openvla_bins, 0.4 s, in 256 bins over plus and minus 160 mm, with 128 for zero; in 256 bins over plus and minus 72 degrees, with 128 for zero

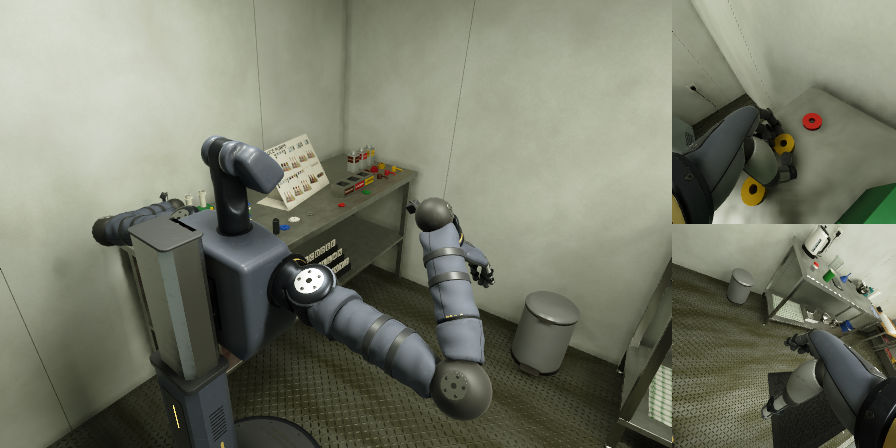R 279 135 904, -2 89 46, 93 -15 34, 96, tips 15 -12 123, 21 106 124, 4 106 125, -13 107 122, -28 104 102. L -753 79 1596, -23 65 73, 84 -24 48, 14, tips 17 -26 106, 19 -67 107, 6 -44 70, -10 -40 62, -21 -39 56. Base. Camera 1613, 2 -89 -46

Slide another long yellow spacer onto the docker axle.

128 128 128 128 128 128 255 128 128 128 128 128 128 128 128 128 128 128 128 128 128 128 128 126 127 128 128 128 0 128 129 129 128 128 129 128 128 125 128 128 126 128 127 126 128 128 128
